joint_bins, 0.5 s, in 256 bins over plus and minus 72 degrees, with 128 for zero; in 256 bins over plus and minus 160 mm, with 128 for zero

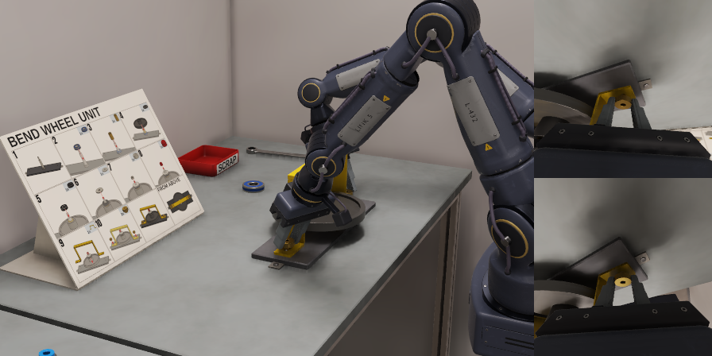R joints 0 54 5 62 -9 89 37, 520 -150 902, -43 21 -88, -45 -89 0, 29. L joints -26 31 -28 113 22 15 134, 513 157 901, 43 -20 -88, 43 90 1, 29. Torso joints 487. Base. Camera -117 1463 1527, 43 -84 -33, -89 -46 -1

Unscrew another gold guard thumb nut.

130 124 126 133 135 121 140 96 143 125 142 124 125 135 110 96 128 128 128 128
